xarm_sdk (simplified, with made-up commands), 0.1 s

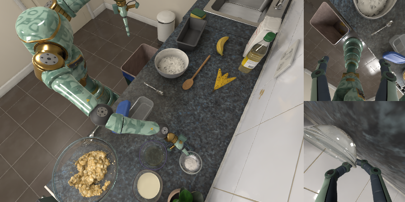R 521 -561 29, 64 -62 -45, 26 73 -64, 0, tips 0 -4 94, 0 4 96. L 358 -13 289, 0 0 -100, 0 -100 0, 83, tips 0 50 96, 0 -49 97. Camera 380 -607 716, 2 44 -90, 98 -20 -7
right.set_servo_cartesian([521.0, -561.5, 29.1, -125.6, 38.6, -158.5])
right.set_gripper_position(0)
right.move_thumb(0.0, -4.0, 94.4)
right.move_index(0.0, 3.7, 95.6)
left.set_servo_cartesian([358.1, -12.6, 288.6, -179.9, 0.1, 0.1])
left.set_gripper_position(850)
left.move_thumb(0.0, 49.7, 96.4)
left.move_index(0.0, -49.3, 96.7)

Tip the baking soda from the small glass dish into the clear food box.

right.set_servo_cartesian([520.6, -561.6, 29.3, -125.5, 38.5, -158.5])
right.set_gripper_position(1)
right.move_thumb(0.0, 18.0, 77.4)
right.move_index(0.0, -28.7, 63.5)
left.set_servo_cartesian([357.9, -12.7, 288.7, -180.0, 0.0, 0.0])
